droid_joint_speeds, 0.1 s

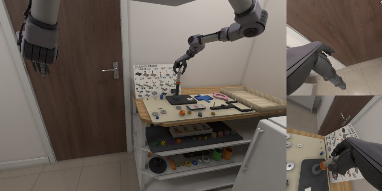R joints -21 57 107 73 -47 -36, 376 -444 246, 0 -2 -100, 77 64 -1, 28, tips 15 25 124, 22 68 125, 5 68 125, -11 41 64, -27 37 59. L joints 21 21 79 22 -64 -4, 592 424 272, 0 0 -100, -100 0 0, 96, tips 15 12 123, 26 -105 124, 5 -106 125, -16 -106 122, -40 -102 103. Torso joints 788. Base. Camera -395 246 471, 83 -41 -38, -44 -90 1

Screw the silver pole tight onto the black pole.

[1.04, -0.48, -0.78, 0.45, -1.95, -2.18, 0.71, 0.000, 0.000, 0.000, 0.000, 0.000, 0.000, 0.000, 0.000, 0.000, 0.000, 0.000, 0.000, -0.004, -0.002, 0.010, 0.01, 0.00, -0.01, 0.00, 0.00, 0.00, 0.00, 0.000, 0.000, 0.000, 0.000, 0.000, 0.000, 0.000, 0.000, 0.000, 0.000, 0.000, 0.000, 0.000, 0.000, 0.000, 0.000, 0.000, 0.000, 0.00]
